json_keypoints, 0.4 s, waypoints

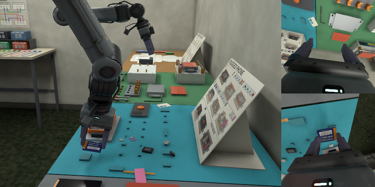R 120 -372 64, -21 15 -97, -98 -7 20, 55. L 276 248 256, 34 0 -94, 0 100 0, 94. Base. Camera 313 -1079 458, -6 95 -31, 100 7 1
{"right": {"points": [144.3, -390.8, 180.0, 156.2, -369.8, 56.7, 82.9, -375.2, 71.4]}, "left": {"points": [235.0, 247.9, 369.1, 276.5, 304.8, 256.4, 276.1, 190.8, 256.4]}, "base": [0.0, 0.0, 0.000]}

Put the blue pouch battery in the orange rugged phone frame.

{"right": {"points": [128.3, -317.4, 185.3, 148.6, -319.5, 62.3, 88.8, -289.0, 70.5]}, "left": {"points": [234.8, 248.4, 369.0, 276.2, 305.2, 256.3, 275.9, 191.2, 256.4]}}
